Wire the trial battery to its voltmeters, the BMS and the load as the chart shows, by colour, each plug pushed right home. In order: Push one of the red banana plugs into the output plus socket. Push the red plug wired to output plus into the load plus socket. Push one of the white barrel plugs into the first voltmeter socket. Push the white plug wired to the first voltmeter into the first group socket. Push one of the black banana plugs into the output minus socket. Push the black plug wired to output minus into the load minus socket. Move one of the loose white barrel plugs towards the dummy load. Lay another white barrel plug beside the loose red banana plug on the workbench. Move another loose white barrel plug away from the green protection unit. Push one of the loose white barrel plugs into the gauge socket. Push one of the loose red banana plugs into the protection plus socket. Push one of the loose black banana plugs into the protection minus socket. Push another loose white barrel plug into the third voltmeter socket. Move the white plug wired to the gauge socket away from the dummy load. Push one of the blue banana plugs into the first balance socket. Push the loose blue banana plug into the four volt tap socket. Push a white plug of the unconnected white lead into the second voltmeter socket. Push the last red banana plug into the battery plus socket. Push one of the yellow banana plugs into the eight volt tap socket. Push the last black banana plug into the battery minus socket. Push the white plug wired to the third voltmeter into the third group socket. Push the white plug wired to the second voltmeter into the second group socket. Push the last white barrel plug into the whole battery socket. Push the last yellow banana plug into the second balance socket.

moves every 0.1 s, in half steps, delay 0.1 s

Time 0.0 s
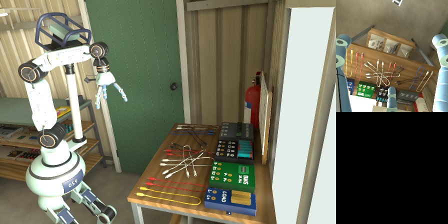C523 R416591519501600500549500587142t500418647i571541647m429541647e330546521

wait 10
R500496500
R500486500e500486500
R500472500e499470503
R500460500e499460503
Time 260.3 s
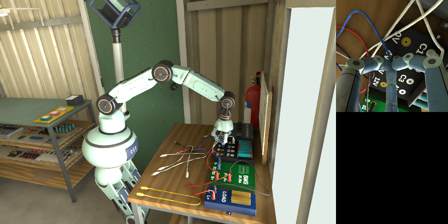C523 R558663515491599510590512459000t500494633i510503630m494502633e488563528

Ri490497496
R500514500t500504496i494499498m507497495
R500508500t500494499i502504501m497503498
R500504500t500487500i507507503m490507500
R500498500t500487500i508507503m489508500
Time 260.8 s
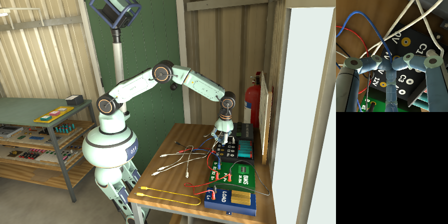C523 R558663515490599510590513459007t500488633i511504629m491504631e488563528

R499494498i508508504m490508501
R498490499t500497500m496503501
R498480499499500498500i501501501
R493468496499502498500t500501500i499499500
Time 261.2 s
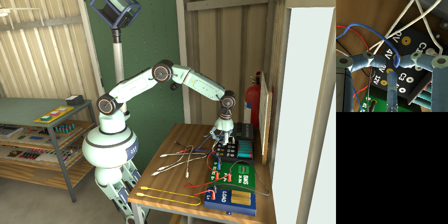C523 R558661515491599510590513459026t500479633i519512633m482511633e487561528

R474448483499508498500
R452436466497514497500
R434444453495522497500
R420458442496528499500
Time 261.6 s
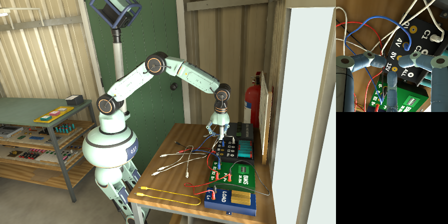C523 R551650510494599509587510451024t500480633i518511633m483510633e481552527

R415474438496534501500
R414484436494536502500
R412494436494538500500
R410500437494540500500
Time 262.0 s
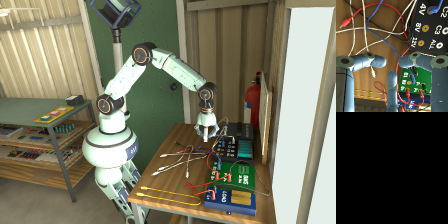C523 R530645494497600506569506428024t500480633i517510633m483510633e465536523

R410506437494542500500
R415512438494542500500
R425520445494538500500
R438524454494534500500
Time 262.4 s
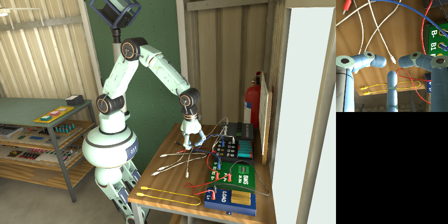C523 R511648480500600503543502410024t500480633i517510633m483510633e456531519

R459522468496526499500
R479518485498516501500
R492512494
R498506499498502501500
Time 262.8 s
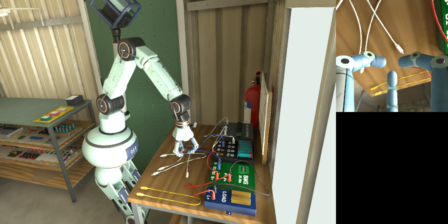C523 R505651476500600501530501405024t500480633i517510633m483510633e454531516

hold
hold
R502516499
R502538499
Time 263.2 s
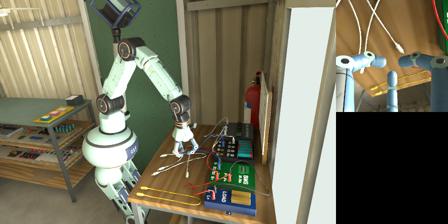C523 R505653475500600500530500405024t500480633i517510633m483510633e455532516

R502560499500502500500
R502574499500504500500
R502574501
R502568501
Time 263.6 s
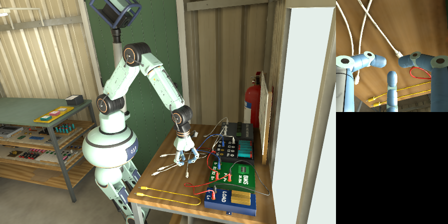C523 R506668475500600500528500404024t500480633i517510633m483510633e462539511

R502556499
R500544500
R500530500
R500518500
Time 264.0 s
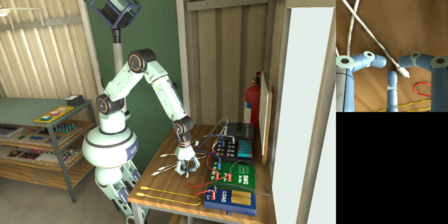C523 R506678475500600500528500404024t500480633i517510633m483510633e466545508

hold
R500502500500502500500
hold
hold
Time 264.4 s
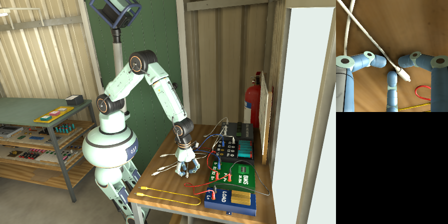C523 R506679475500600500528500404024t500480633i517510633m483510633e466545508

Rt500505500i496497500m504497500
hold
Rt500504500i496497500m505497500
Rt500504500i495498500m505497500
Rt500504500i495498500m505498500
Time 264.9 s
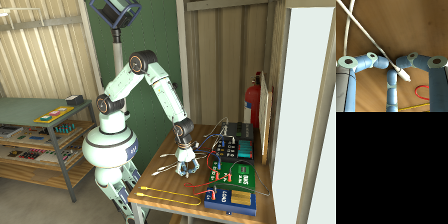C523 R506679475500600500528500404015t500485633i514508633m486508633e466545508

Rt500504500i495498500m505498500
Rt500505500i496497500m505497500
Rt500505500i500499500m505497500
Rt500506499m505497499
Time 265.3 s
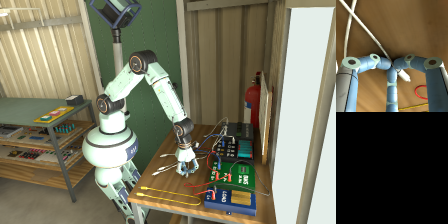C523 R506679475500600500528500404006t500490633i510506633m491505633e466545508

Rt500506499m506497499
Rt500506499m506497499
Rt500507499i499499499m506497499
R500504500t500503497i497498498m504498497
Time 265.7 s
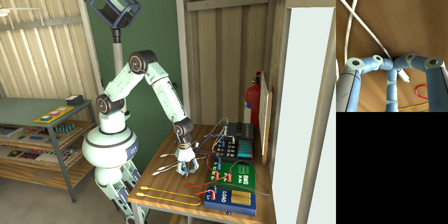C523 R506678475500600500527500404002t500493635i511507634m493504635e466545508

Rt500507494i492495494m509495492
Rt500511491i487492490m514492488
Rt500513490i485491488m517490485
R500502500
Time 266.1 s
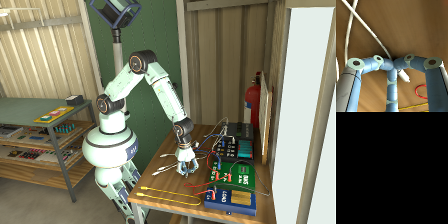C523 R506679475500600500528500404001t500494634i509506633m493504634e466545508

R500498500t500513490
R500490500t500509494i490493493m513494491
R500478500t500506496i493495496m509495494
R500466500
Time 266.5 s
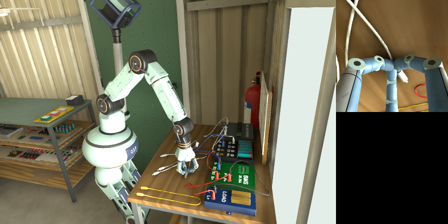C523 R506677475500600500528500404000t500495634i509506633m494503634e465544508

R500452500m510495493
R500444500i493495495
R500440500
R500442500
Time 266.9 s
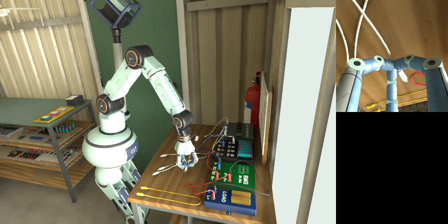C523 R506668475500600500528500404000t500495634i509506633m493503635e462539511

R500452500
R500466500
R500482500
hold
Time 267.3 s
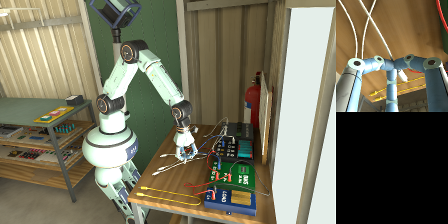C523 R506657476500600500527500404000t500495634i509506633m493503635e457534515

hold
hold
hold
R515494508498496499500
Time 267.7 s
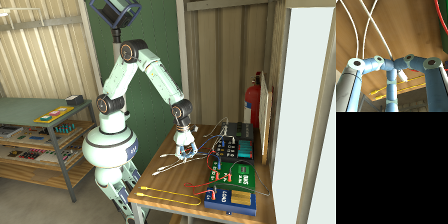C523 R506656476500600500527500404000t500495634i509506633m493503635e457533515

R531484520497492497500
R552474535498488492500
R568468547499486488500
R574466553500488487500
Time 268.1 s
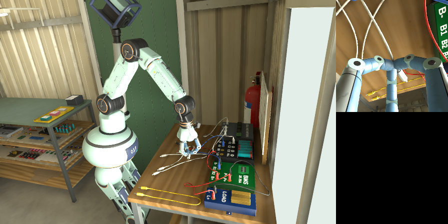C523 R513653480503600499533498406000t500495634i509506633m493503635e458532518

R576464553502490487500
R578464552508494485500
R579466556512498484500t500508494i492494493m511494491
R575470557516502483500t500509493i490494492m513494490
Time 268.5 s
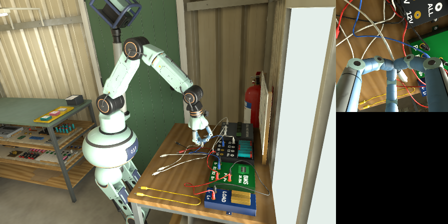C523 R530645492513599501539496408000t500495634i509506633m493503635e459531524

R575474557518504482500t500510493i489493492m514493489
R575476557522506483500t500511492i488492491m515492488
R576478561527506484500t500511491i487491489m516491486
R574484561531508485500t500512490m517491485
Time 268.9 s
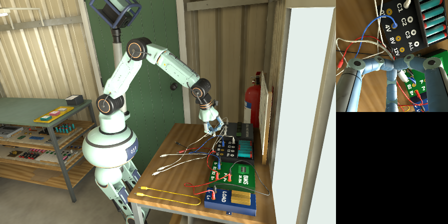C523 R547639505525596513537503407000t500495634i509506633m493503635e463533526

R574488566533508486500
R570494567533508486500
R568498569536508487500i486491489
R568504574538508489500
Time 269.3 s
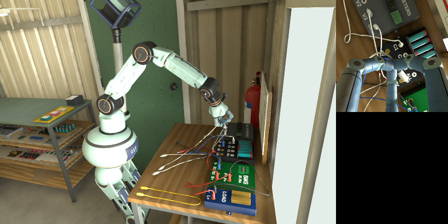C523 R565635522536586535532524409000t500495634i509506633m494503634e471541526

R562510576539508491500
R555516580539508493500
R548522584540506494500
R536530585539506497500
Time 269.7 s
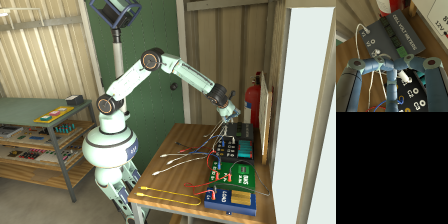C523 R578637541543571556530547417000t500495634i509506633m494503634e480550527

R524538587535504500500
R510544589530502504500
R497546588525500507500
R491544582519498507500
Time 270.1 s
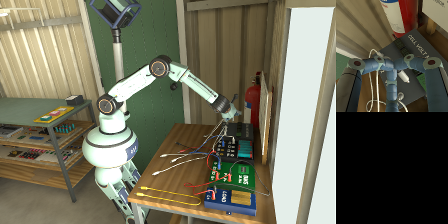C523 R582645561543556571527566430000t500495634i509506633m494503634e487559532

R488542572512494507500t500509493i490494492m513493489
R486536558506492507500t500506495i493495495m510495493
R486528546503494503500
R490516530501496502500
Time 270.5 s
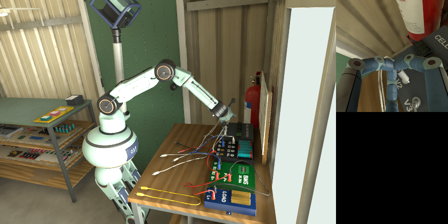C523 R580653575537553576526573437000t500495634i509506633m494503635e490564536

R494510516501496502500
R498506507
hold
hold
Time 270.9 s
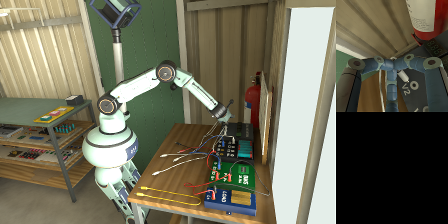C523 R578656579535553578527573438000t500495634i509506633m494503635e491565538

hold
Rt500507495
hold
hold
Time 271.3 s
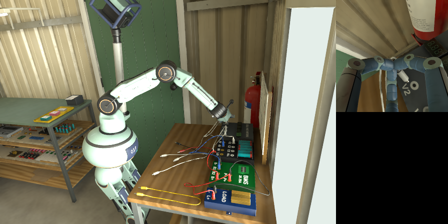C523 R578656579535553578527573438000t500495634i509506633m494503635e491565538

hold
hold
hold
R503506491
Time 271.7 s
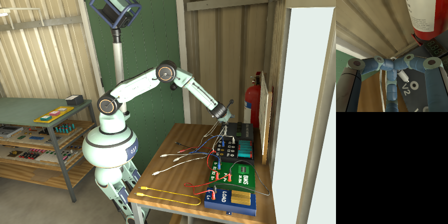C523 R578656579535553578527573438000t500495634i509506633m494503635e491565538

R506514479
R504516484
R501512496
R499510502
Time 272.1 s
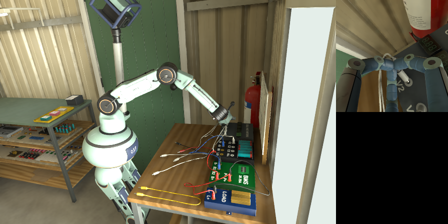C523 R579658576535553578527574438000t500495634i509506633m494503635e492568536

R499512502
R499512502
R498508501
R499502496i493496495m509495493
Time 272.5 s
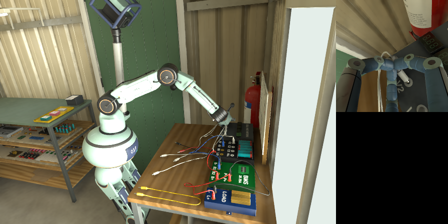C523 R579660577535553578527574438000t500495634i509506633m494503635e493569536

R497500488498500501500
R495498485487500506500t500506496i494497496m508496494
R497498484476500511500
R496502487471500515500i494497496
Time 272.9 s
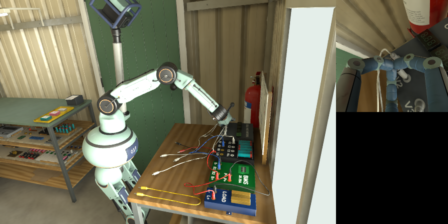C523 R578660574533561573525569432000t500494634i510505633m493503635e491566537

R497504488467500516500
R497506490467500516500
R500508492467500516500
R501510496467500516500
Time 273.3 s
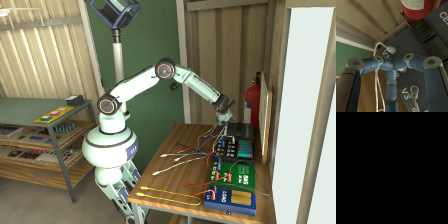C523 R577660572525579556518553417000t500494634i510504633m493503634e490562541

R500510500465500517500
R501510502467500516500
R502510501467500516500
R501510502467500516500m509496494
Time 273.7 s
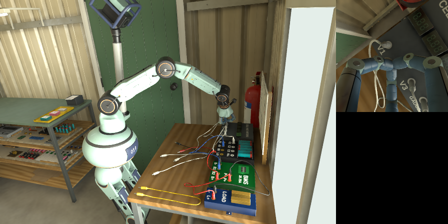C523 R577661571515592535513534407000t500495634i510504633m493503634e491563548

R501512502467500514500t500507496i492497496
R501510502470500513500t500507495i491497495m510495493
R500510500476502511500t500508495i491497494m511495492
R501514498485500506500i490496494m512494492
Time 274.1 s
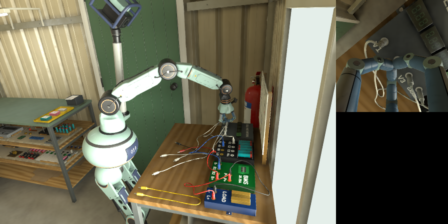C523 R577661572507599515511515402000t500495633i510504633m493503634e493567554

R501518496493500504500t500509494i489496493m512494491
R498520494m513494491
R498522494t500510493i488496493m514494490
R499524496i488495493m515493489
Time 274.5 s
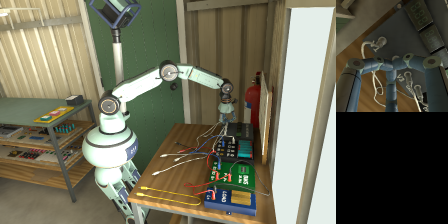C523 R577663571506599513510512401000t500495633i510503631m493502634e493569555

R501520498t500511492i488495492
Ri487495492m516493488
Rt500512492i487495491
Ri486494491m517492487
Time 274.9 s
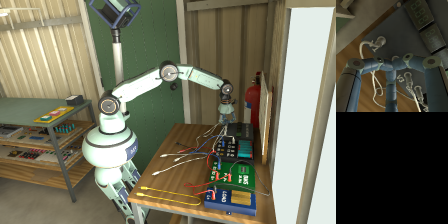C523 R577663571506599512510512401000t500495633i509503631m493502633e494569555

hold
R501518498
R501514498t500506495i491497495m511496492
R501508498t500494499i501503499m499503497
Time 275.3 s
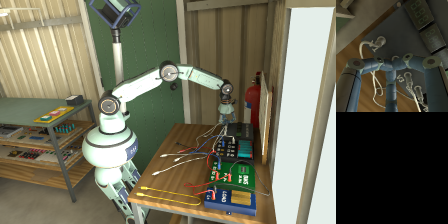C523 R577663571506599512510512401000t500495633i509503631m493502633e494569555

R501502498t500486501i507506501m491507499
R501498498t500485502i508508503m490509500
R500494500t500487501i508507503m492508501
R499488502t500491500i503503501m496503501
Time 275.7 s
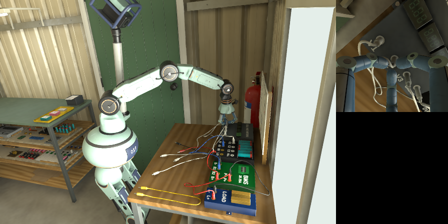C523 R578663570505599512510512401019t500482633i516509632m485509632e494569555

R496478501i501500500
R490466495499500498500
R467450481500506500500
R443438463499512504500t500502501
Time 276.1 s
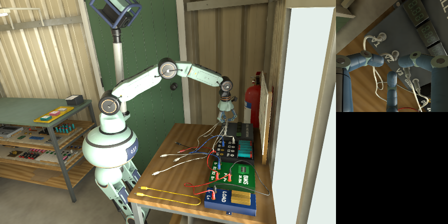C523 R574655568506599512509512401027t500476632i518510633m482510633e490561554

R422446448498518507500t500504500
R410462441496526507500t500504500
R405474438496530507500
R402482437497532509500
